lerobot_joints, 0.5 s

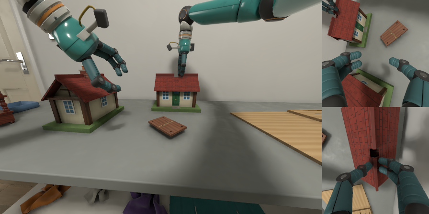R joints 69 101 -33 80 97 -95 54, 487 -558 181, 6 -3 -100, 63 -77 6, 15, tips 0 -16 145, 12 15 146, -12 15 146. L joints 108 30 -64 94 -92 54 -144, 459 -210 165, 0 -70 -71, -64 55 -54, 59, tips 0 39 137, 12 -38 138, -12 -38 138. Torso joints 378. Base. Head -46 18. Camera 160 -67 185, 66 -68 -31, -72 -70 0
{"right_j1.pos": 69.1, "right_j2.pos": 100.7, "right_j3.pos": -33.4, "right_j4.pos": 80.3, "right_j5.pos": 97.4, "right_j6.pos": -95.0, "right_j7.pos": 54.5, "right_grip.pos": 12, "right_thumb_x.pos": 0.0, "right_thumb_y.pos": -16.4, "right_thumb_z.pos": 145.1, "right_index_x.pos": 11.5, "right_index_y.pos": 15.3, "right_index_z.pos": 146.1, "right_middle_x.pos": -11.5, "right_middle_y.pos": 15.3, "right_middle_z.pos": 146.2, "left_j1.pos": 108.2, "left_j2.pos": 30.1, "left_j3.pos": -64.4, "left_j4.pos": 94.4, "left_j5.pos": -92.4, "left_j6.pos": 54.5, "left_j7.pos": -144.5, "left_grip.pos": 47, "left_thumb_x.pos": 0.0, "left_thumb_y.pos": 38.6, "left_thumb_z.pos": 136.9, "left_index_x.pos": 11.5, "left_index_y.pos": -38.0, "left_index_z.pos": 138.4, "left_middle_x.pos": -11.5, "left_middle_y.pos": -37.9, "left_middle_z.pos": 138.1, "t1.pos": 378.2, "forward.pos": 0.0, "left.pos": 0.0, "turn_left.pos": 0.0, "pan.pos": -45.8, "tilt.pos": 18.0}

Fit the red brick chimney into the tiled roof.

{"right_j1.pos": 70.4, "right_j2.pos": 100.9, "right_j3.pos": -32.7, "right_j4.pos": 79.5, "right_j5.pos": 97.1, "right_j6.pos": -97.1, "right_j7.pos": 53.6, "right_grip.pos": 14, "right_thumb_x.pos": 0.0, "right_thumb_y.pos": -18.4, "right_thumb_z.pos": 145.4, "right_index_x.pos": 11.5, "right_index_y.pos": 16.2, "right_index_z.pos": 146.2, "right_middle_x.pos": -11.5, "right_middle_y.pos": 16.2, "right_middle_z.pos": 146.3, "left_j1.pos": 108.2, "left_j2.pos": 30.1, "left_j3.pos": -64.4, "left_j4.pos": 94.4, "left_j5.pos": -92.4, "left_j6.pos": 54.5, "left_j7.pos": -144.5, "left_grip.pos": 47, "left_thumb_x.pos": 0.0, "left_thumb_y.pos": 37.9, "left_thumb_z.pos": 136.9, "left_index_x.pos": 11.5, "left_index_y.pos": -37.9, "left_index_z.pos": 138.5, "left_middle_x.pos": -11.5, "left_middle_y.pos": -37.1, "left_middle_z.pos": 137.7, "t1.pos": 378.2, "forward.pos": -0.3, "left.pos": -0.1, "turn_left.pos": 0.0, "pan.pos": -45.8, "tilt.pos": 18.0}
